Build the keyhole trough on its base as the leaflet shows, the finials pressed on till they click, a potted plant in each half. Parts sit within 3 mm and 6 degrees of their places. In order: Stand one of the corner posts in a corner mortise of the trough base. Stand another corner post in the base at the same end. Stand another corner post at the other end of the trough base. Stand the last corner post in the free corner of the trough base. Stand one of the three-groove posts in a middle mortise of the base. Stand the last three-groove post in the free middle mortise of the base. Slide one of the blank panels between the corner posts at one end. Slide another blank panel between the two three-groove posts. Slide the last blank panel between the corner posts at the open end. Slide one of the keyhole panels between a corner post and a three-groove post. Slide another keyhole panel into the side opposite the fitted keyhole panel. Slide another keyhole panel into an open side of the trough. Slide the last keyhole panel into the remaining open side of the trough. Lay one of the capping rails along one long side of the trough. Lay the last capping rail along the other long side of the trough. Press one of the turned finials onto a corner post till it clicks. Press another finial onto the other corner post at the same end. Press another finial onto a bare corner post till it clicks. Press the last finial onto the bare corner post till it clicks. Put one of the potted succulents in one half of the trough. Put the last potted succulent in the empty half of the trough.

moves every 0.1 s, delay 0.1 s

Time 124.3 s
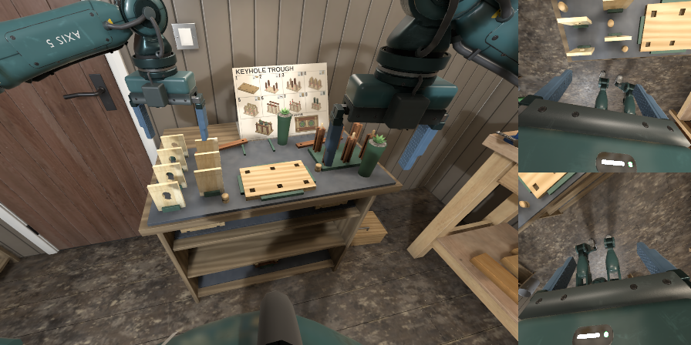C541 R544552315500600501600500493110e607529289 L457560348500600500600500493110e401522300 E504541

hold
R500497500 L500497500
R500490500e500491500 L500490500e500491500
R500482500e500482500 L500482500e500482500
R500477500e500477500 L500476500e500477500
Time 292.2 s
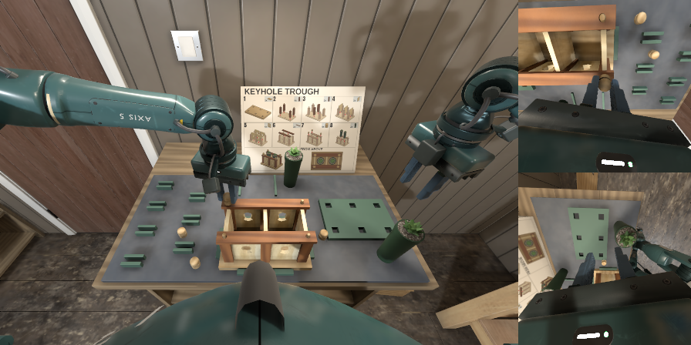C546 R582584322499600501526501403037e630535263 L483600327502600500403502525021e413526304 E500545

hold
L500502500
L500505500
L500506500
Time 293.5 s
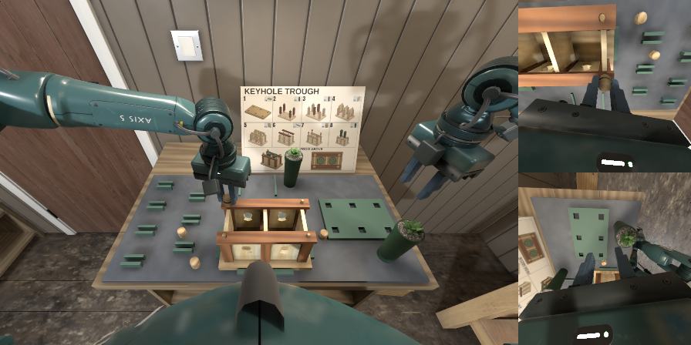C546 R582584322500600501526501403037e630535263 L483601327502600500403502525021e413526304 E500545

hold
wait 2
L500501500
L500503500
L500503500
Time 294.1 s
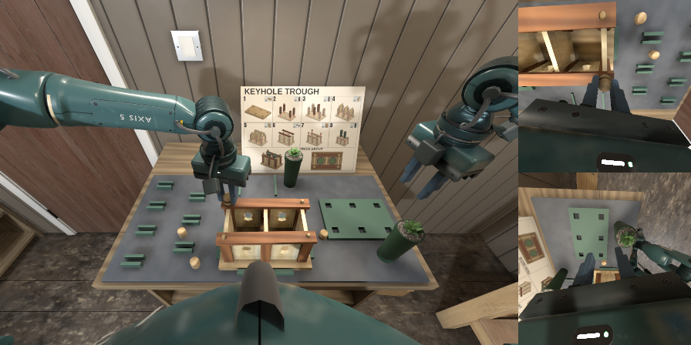C546 R582584322499600501526501403037e630535263 L483601327502600500403502525021e413526304 E500545

L500503500
hold
L500502500500500500518
hold
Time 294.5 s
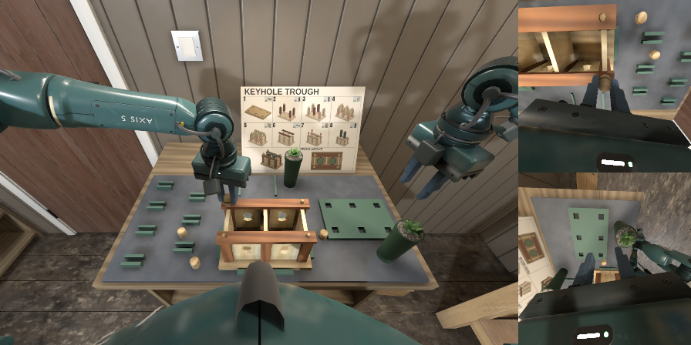C545 R582584322499600501526501403037e630535263 L483601327502600500403502525022e413526305 E500545

hold
hold
hold
hold
L498487500
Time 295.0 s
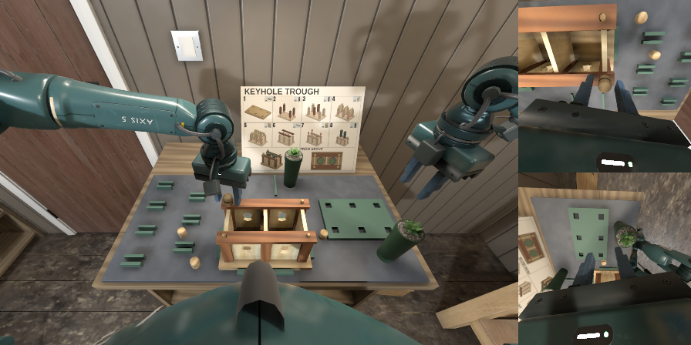C546 R582584322499600501526501403037e630535263 L483602327502600500403502525039e413526305 E500545

L494474499e492484493
L484474498
L473482496
L463498495
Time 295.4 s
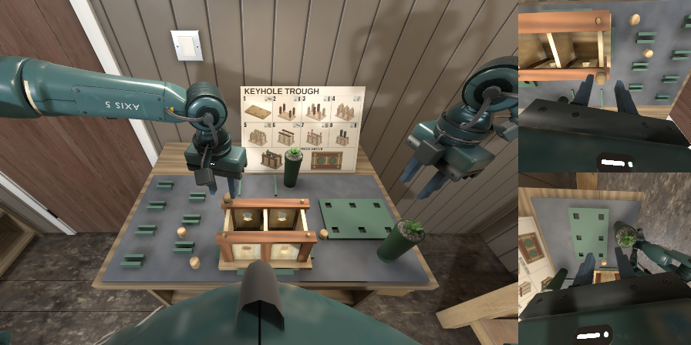C546 R582583322499600501526501403037e630535263 L479594326502600500403501525039e409522302 E500545

L458512495
L457521495
L458525495
L463531495
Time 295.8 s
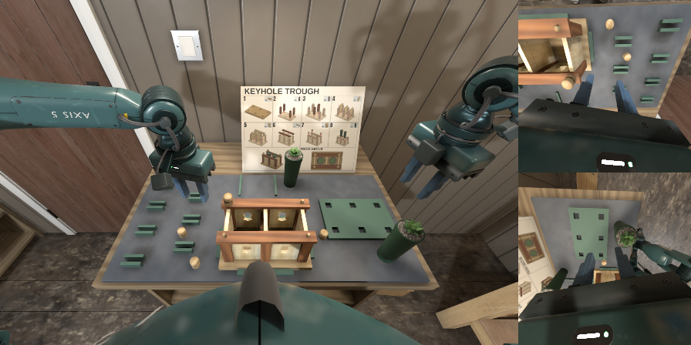C546 R582583322499600501526501403037e630535263 L462597324502600500403502525039e395524293 E500545

L469536495e483515486
L479538497e491513493
L488536499
L495528500
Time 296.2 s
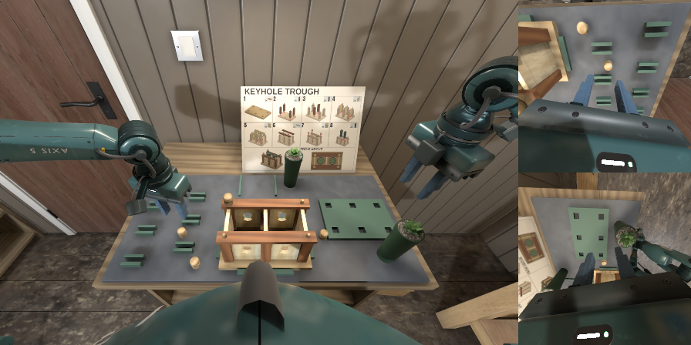C546 R582583322499600501526501403037e630535263 L449611323502600500403502525039e387531287 E500545

L498519500
L499510500
L500504500
hold
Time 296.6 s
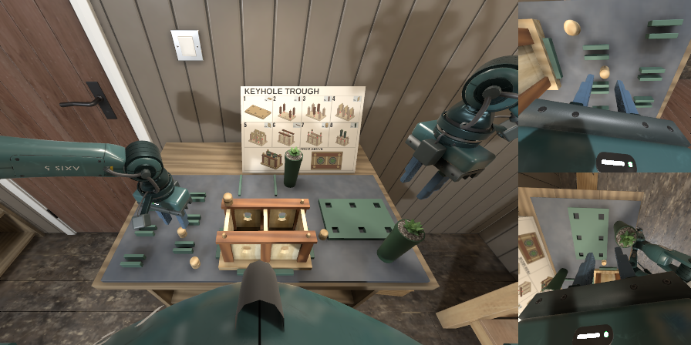C546 R582583322499600501526501403037e630535263 L448620323502600500403502525039e387535288 E500545

hold
hold
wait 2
L500509500500501501500
L500519500501501501500
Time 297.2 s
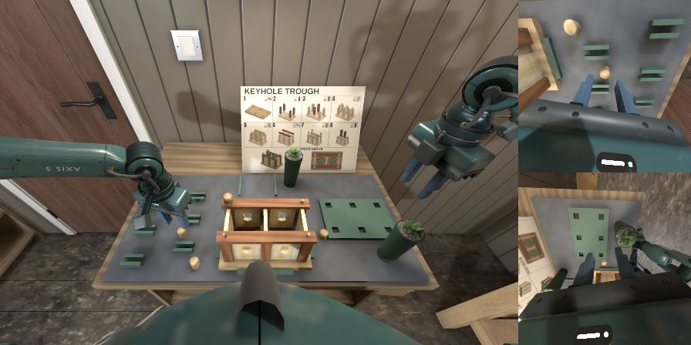C546 R582583322499600501526501403037e630535263 L448621323502600500403501525039e387535288 E500545

L500523500
L501522500
L500518500
L500513500
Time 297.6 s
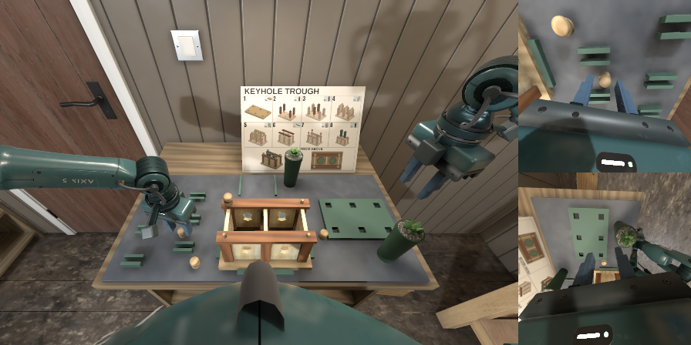C546 R582583322500600501526501403037e630535263 L448630323501600501403500526039e389539290 E500545

L500507500
L500503500
hold
L500500500500500500461
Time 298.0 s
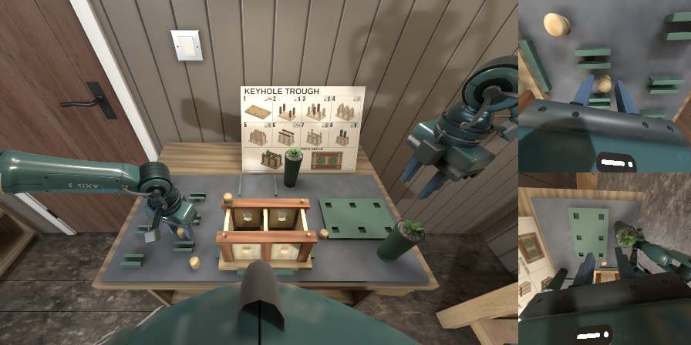C546 R582583322499600501526501403037e630535263 L448633323501600501403501526039e390541290 E500545

hold
hold
hold
hold
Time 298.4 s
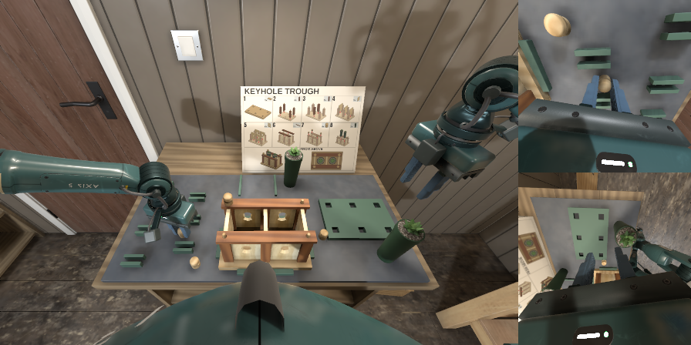C546 R582583322499600501526501403037e630535263 L448633323501600501403501526021e390541290 E500545

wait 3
L501486499e499490500
L503471498
L509460495
L515458492
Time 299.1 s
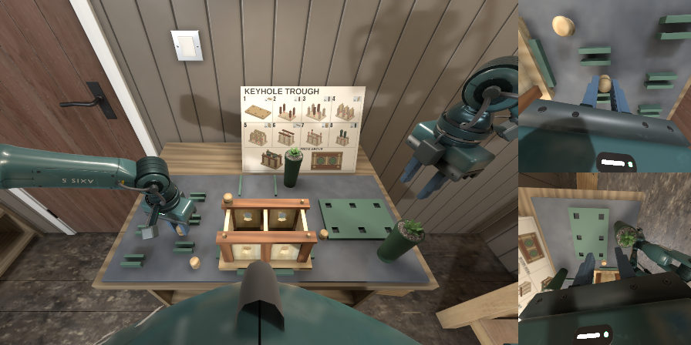C546 R582584322499600501526501403037e630535263 L449627322501600501403501526021e389538290 E500545

L522459489
L528464485
L532468483e517481512
L535469482
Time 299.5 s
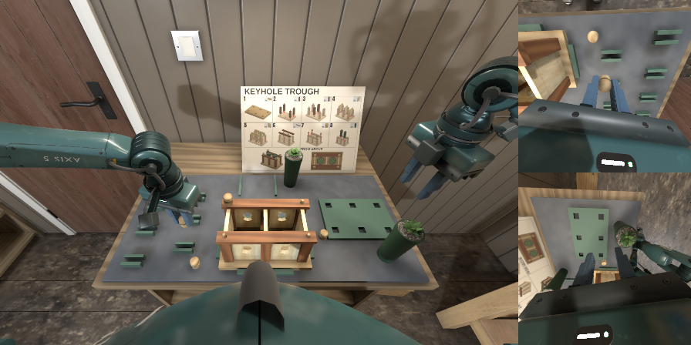C546 R582584322500600501526501403037e630535263 L457610317501600501403500526021e391530291 E500545

L535470482
L534471482
L532474483
L528478486
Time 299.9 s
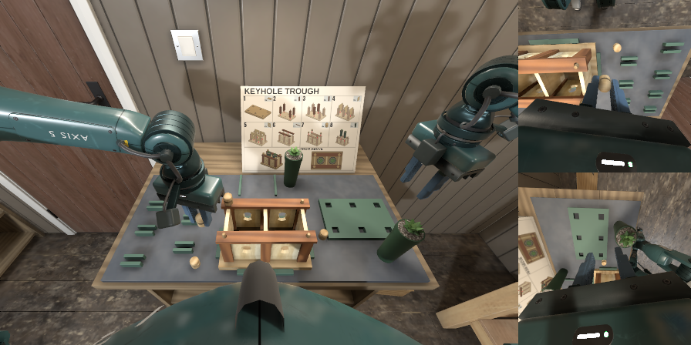C546 R582583322500600501526501403037e630535263 L472597309500600501403500526021e400522296 E500545

L521488489
L516498492
L509508496
L503514499
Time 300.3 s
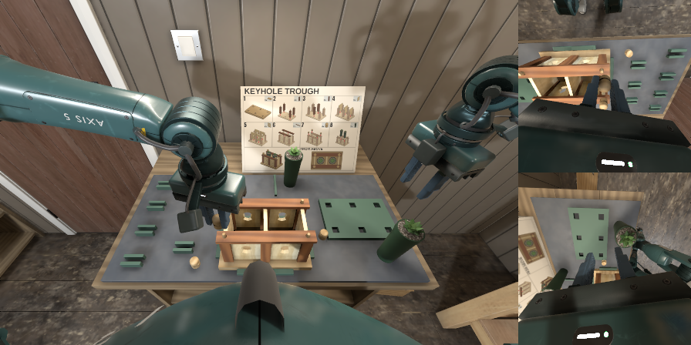C546 R582583322500600501526501403037e630535263 L482591304500600501403500526021e408519301 E500545

L500511500
L500504500500500499500
hold
hold
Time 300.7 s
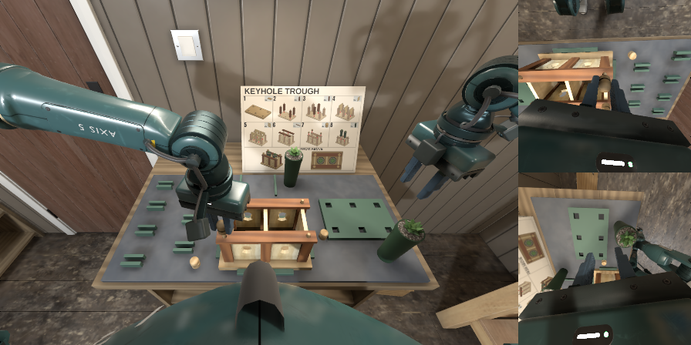C546 R582583322500600501526501403037e630535263 L483595304501600501403501526021e409521302 E500545

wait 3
L500502500
L499505500
L499508500
L499509500
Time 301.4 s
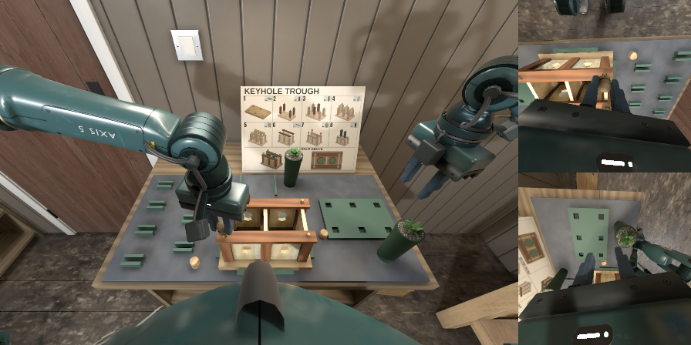C546 R582583322499600501526501403037e630535263 L483596304501600501403501526021e409521302 E500545

L500509500
L500507500
L500505500e503499501
L500504500
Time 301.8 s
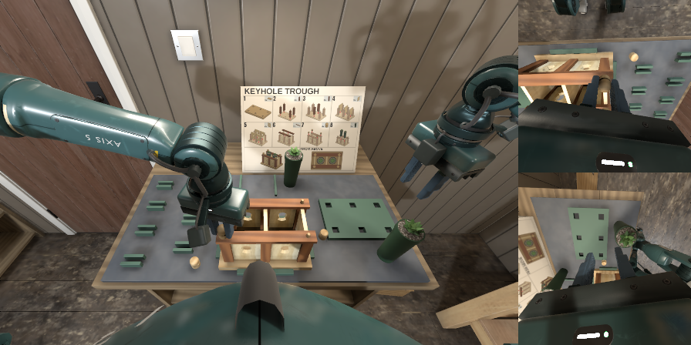C546 R582583322499600501526501403037e630535263 L482599304501600501403501526021e409524302 E500545

hold
hold
hold
L500502500
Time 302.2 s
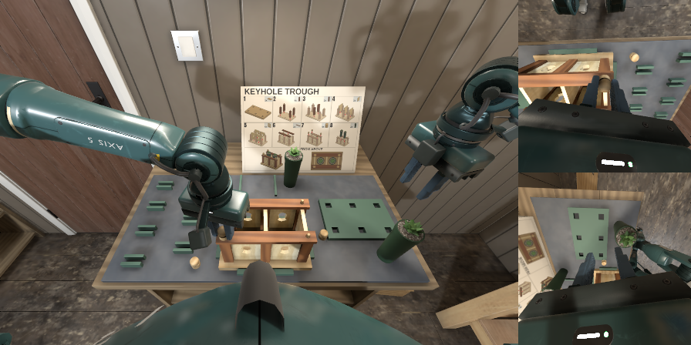C546 R582584322500600501526501403037e630535263 L482601304501600501403501526021e410523302 E500545

L500504500
L500506500
L500506500
L500506500
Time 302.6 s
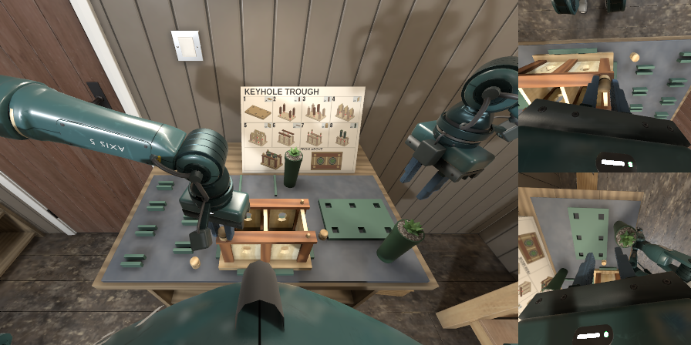C545 R582584322499600501526501403037e630535264 L483602304501600501403501526021e410524303 E500545

hold
L500503500
L499499500
L499498500
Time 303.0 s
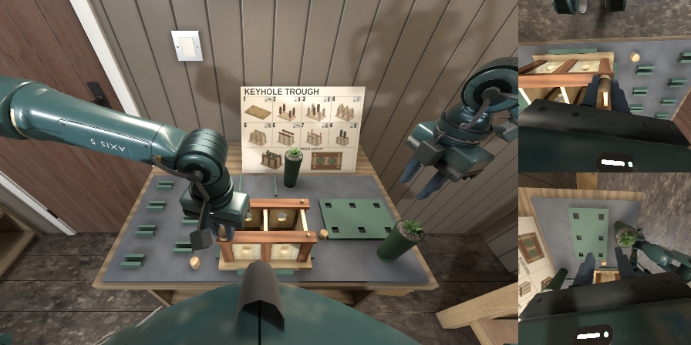C545 R582584322499600501526501403037e630535263 L483601304501600501403501526021e410524303 E500545

L500497499
L500497499
hold
hold
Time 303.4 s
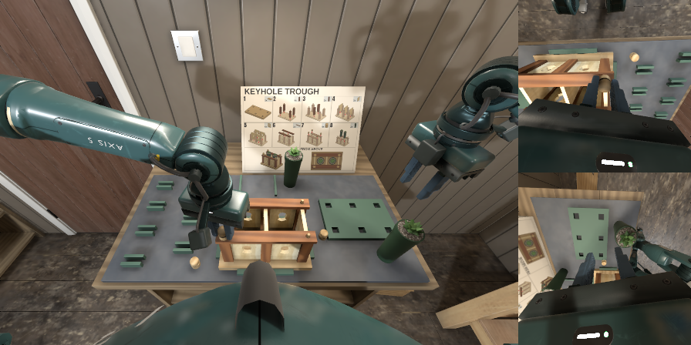C546 R582584322499600501526501403037e630535263 L482601304501600501403501526021e410524302 E500545

L500499500
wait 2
L500501500
L500502500
L500503500
L500503500
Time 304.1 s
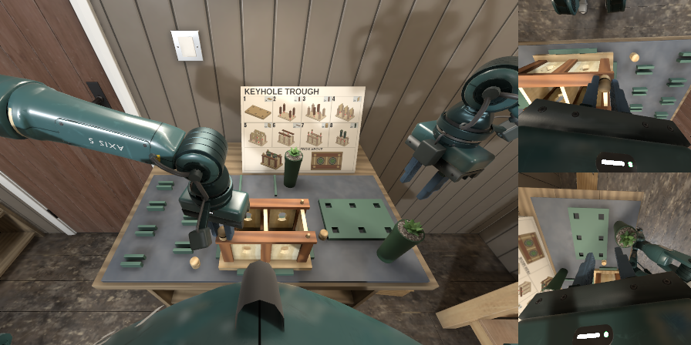C546 R582584322499600501526501403037e630535263 L482601304501600501403501526021e410524303 E500545

hold
L500501500500500500518
hold
hold
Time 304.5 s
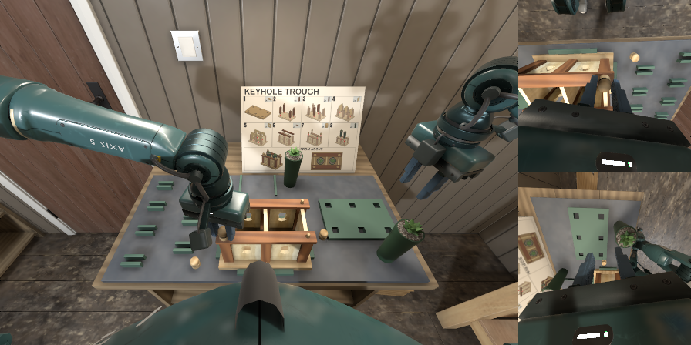C546 R582584322499600501526501403037e630535263 L483602304501600501403501526030e410524303 E500545

hold
hold
hold
L499484500500492500500
L496469499500484500500
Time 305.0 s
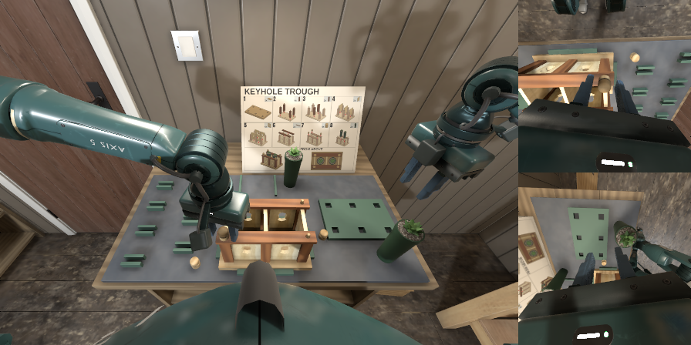C546 R582584322499600501526501403037e630535263 L482601304501600501403501525039e410524303 E500545

L489468498500478500500
L481478497499474500500
L474495497499471500500e476495483
L470512497500468500500e475502483
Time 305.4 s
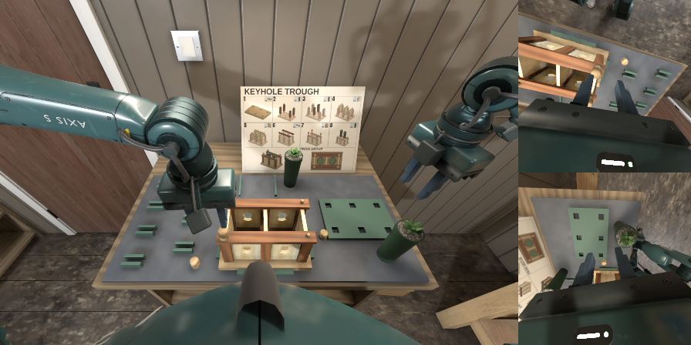C546 R582584322499600501526501403037e630535263 L477590303501600501401502490039e404518298 E500545

L472523497500467500500
L476528497499467500500
L481533497499467500500
L485537498500467501500
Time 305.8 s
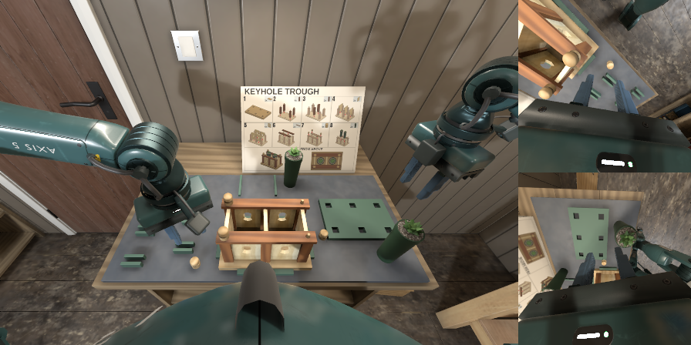C546 R582584322499600501526501403037e630535263 L465600302501600501417501444039e394522292 E500545

L490539499500469501500
L494539499500473500500e500519504
L497532500500484500500
L499523500500493500500
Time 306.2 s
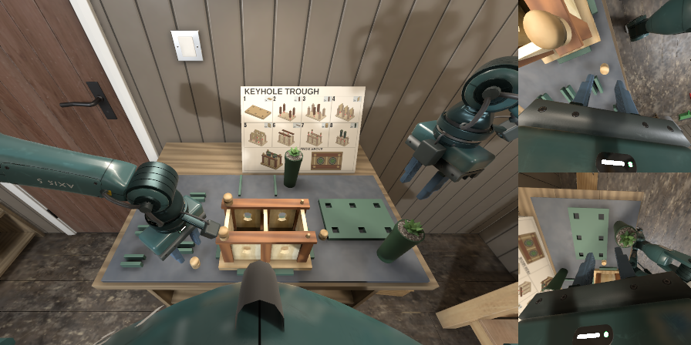C546 R582584322499600501526501403037e630535263 L461616301501600500448501415039e392531292 E500545

L501512500
hold
hold
hold
hold
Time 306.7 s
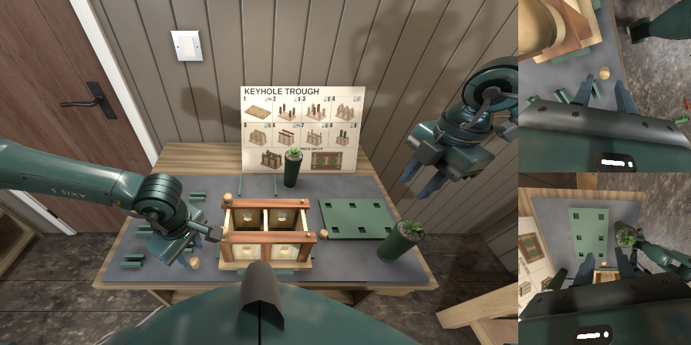C546 R582584322499600501526501403037e630535263 L462621302501600500450501413039e393534293 E500545

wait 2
L499509500501500501500
L499519501
L500524501
L500522500e501522500
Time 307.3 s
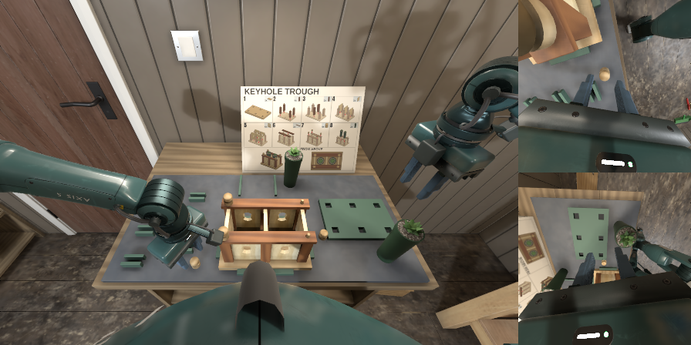C546 R582584322499600501526501403037e630535263 L461625302500600501450501413039e394537294 E500545

L499518500
L499513500
L500507500
L500503500
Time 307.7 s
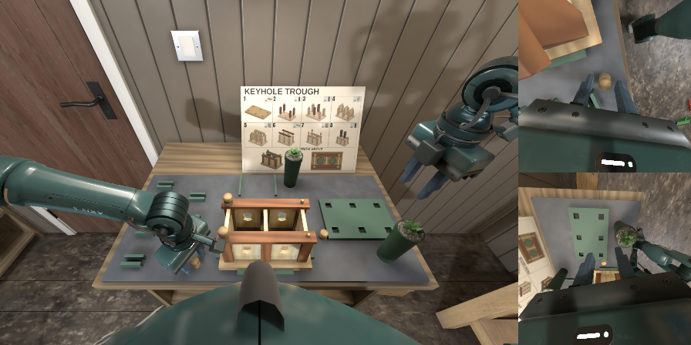C546 R582584322500600501526501403037e630535263 L461633302500600501450501413039e395544294 E500545

hold
hold
L500500500500500500461
hold
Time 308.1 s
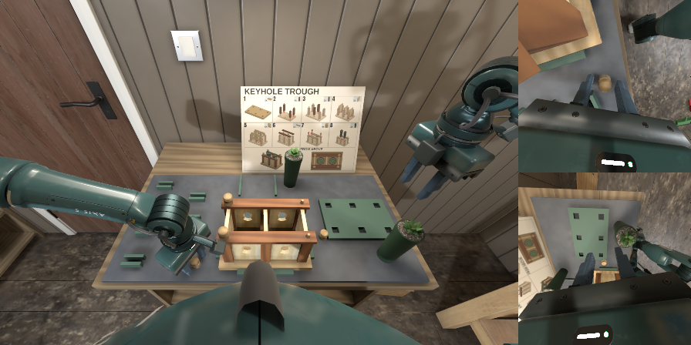C546 R582584322499600501526501403037e630535263 L461633302500600501450501413039e395544294 E500545

hold
hold
hold
hold
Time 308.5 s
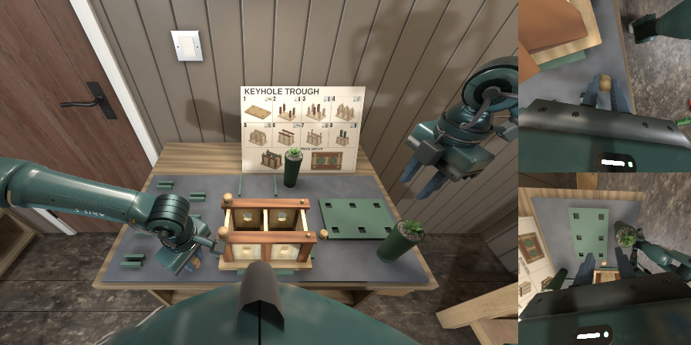C546 R582584322499600501526501403037e630535263 L461633302500600501450501413021e395544294 E500545

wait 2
L500485500
L500469499
L501457499
L501452499e495473494
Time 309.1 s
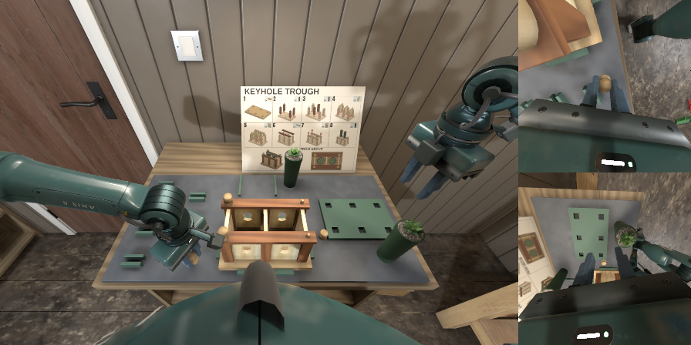C546 R582584322499600501526501403037e630535263 L461625302500600501450501413021e393541293 E500545

L501449500500502501500e496470494
L504450500500506500500e498473494
L513453500499511500500
L523457501499515500500
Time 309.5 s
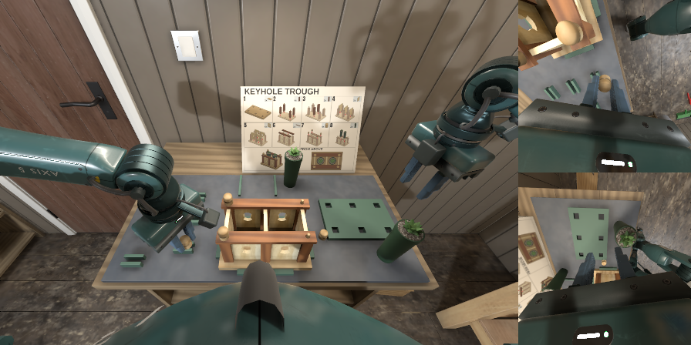C546 R582584322499600501526501403037e630535263 L463603302500600502445502416021e391529290 E500545

L536468502500518500500
L545480502500520500500
L549490502499521500500e547491527
L551496503499522500500e549496525
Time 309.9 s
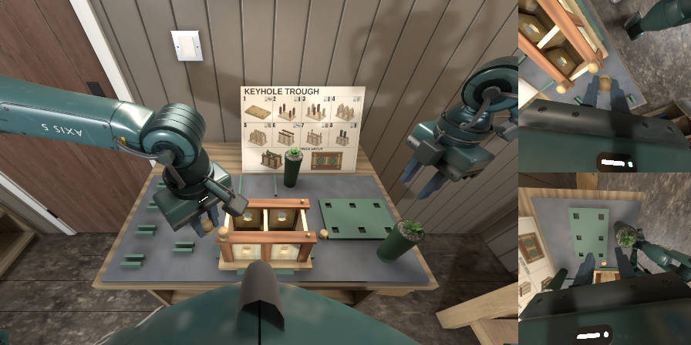C546 R582584322500600501526501403037e630535263 L479591302500600501424501435021e402521298 E500545

L551498503500522499500e549500521
L552497503500523499500e549501517
L551497503500522499500e549500512
L551498503500521499500e548503509
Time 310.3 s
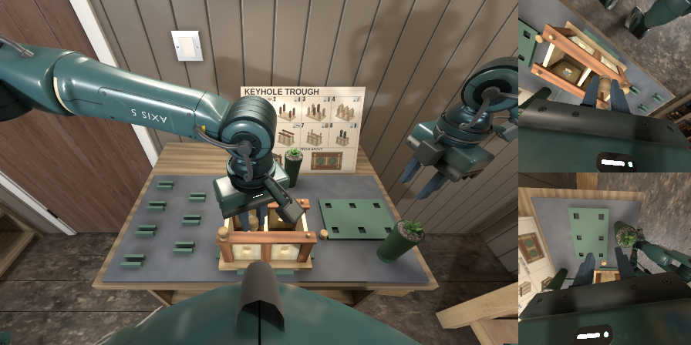C546 R582584322500600501526501403037e630535263 L501589303500600500407500464021e424520307 E500545

L550497503500520499500
L548498502500517499500
L539504502501513499500
L529509502501510499500
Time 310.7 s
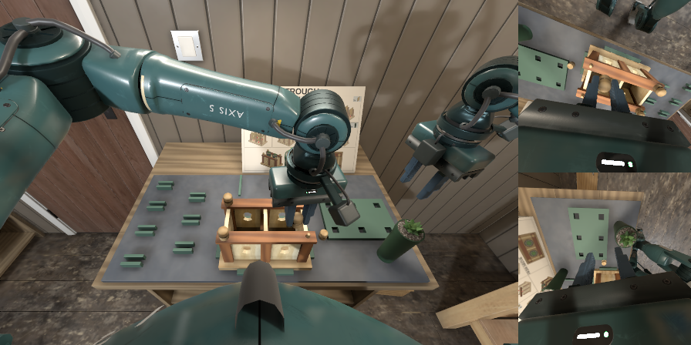C546 R582583322500600501526501403037e630535263 L522589304500600500400500491021e445522310 E500545

L516514502501506500500
L506516501500503500500
L501511500
L499504500
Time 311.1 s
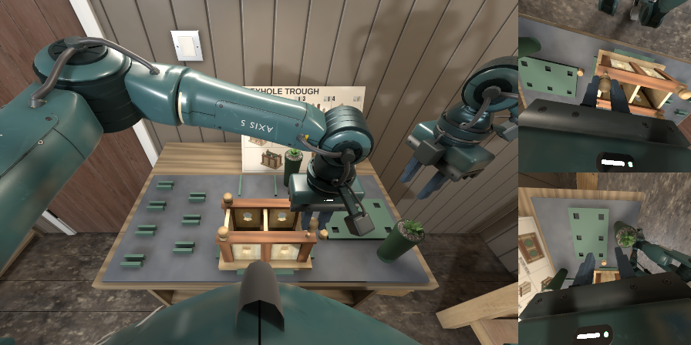C546 R582584322500600501526501403037e630535263 L528594304501600500400501499021e454525310 E500545

hold
hold
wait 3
L500504500
L499507499
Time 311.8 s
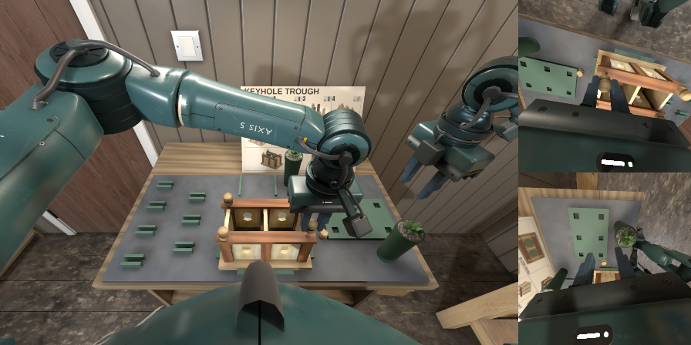C546 R582584322499600501526501403037e630535263 L528595304501600500400501499021e454526310 E500545

L500509499500501500500
L500509500
L500509500
L500508500
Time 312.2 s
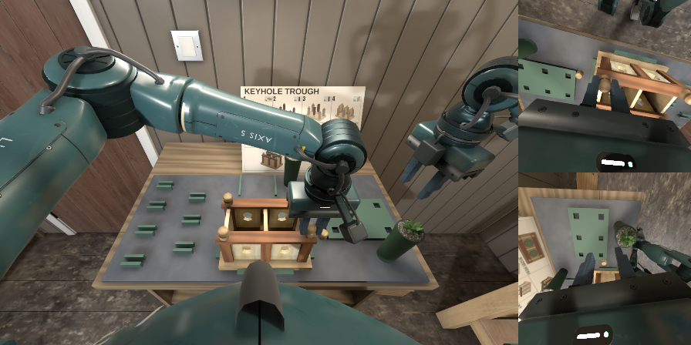C546 R582583322499600501526501403037e630535263 L528599304501600500400501500021e454528310 E500545

L500505500
L500503500
L500502500
hold
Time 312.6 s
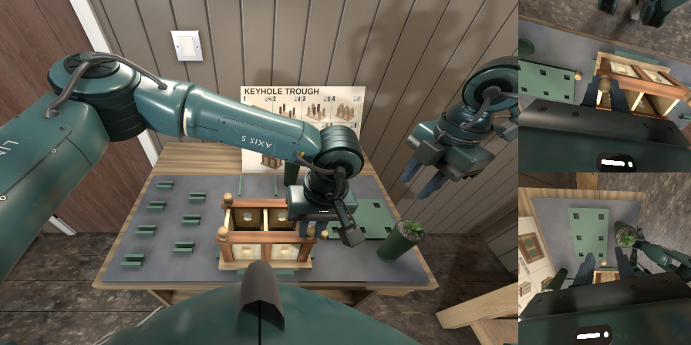C546 R582583322499600501526501403037e630535263 L528601304501600500400501500021e454529311 E500545

hold
hold
L500502500
L500505500
L500506500
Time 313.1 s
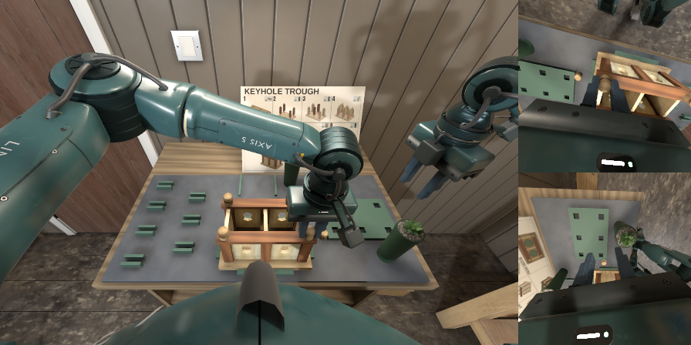C546 R582583322499600501526501403037e630535263 L528601304501600500400501500021e454529311 E500545

L500506500
L500507500
L500506500
L499503500
L499500500
